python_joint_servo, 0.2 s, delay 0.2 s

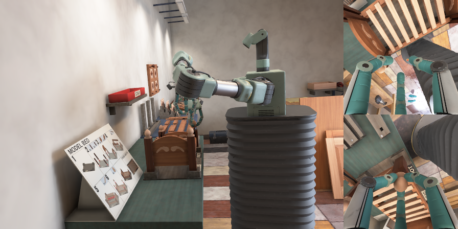R joints 91 26 -84 117 -126 117 103, 412 -68 172, 1 1 -100, -63 77 0, 20, tips 0 -17 145, 14 8 146, -18 11 146. L joints 104 48 -74 121 -115 130 -49, 389 205 300, 1 -6 -100, 18 -98 6, 38, tips 0 28 147, 23 -13 147, -23 -13 146. Torso joints 350. Base. Camera 81 1428 506, 29 -94 -17, -96 -28 -8
right.servo_j([1.580, 0.450, -1.457, 2.043, -2.207, 2.038, 1.796])
right.gripper.move(0.020)
right.move_thumb(0.000, -0.017, 0.145)
right.move_index(0.014, 0.008, 0.146)
right.move_middle(-0.018, 0.011, 0.146)
left.servo_j([1.814, 0.838, -1.295, 2.111, -2.009, 2.270, -0.859])
left.gripper.move(0.038)
left.move_thumb(0.000, 0.028, 0.147)
left.move_index(0.023, -0.013, 0.147)
left.move_middle(-0.023, -0.013, 0.146)
torso.move(0.350)
base.move(0.000, 0.000, 0.000)

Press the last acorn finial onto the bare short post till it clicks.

right.servo_j([1.559, 0.452, -1.465, 2.048, -2.224, 2.024, 1.804])
right.gripper.move(0.005)
right.move_thumb(0.000, 0.006, 0.132)
right.move_index(-0.016, -0.008, 0.124)
right.move_middle(0.012, -0.007, 0.123)
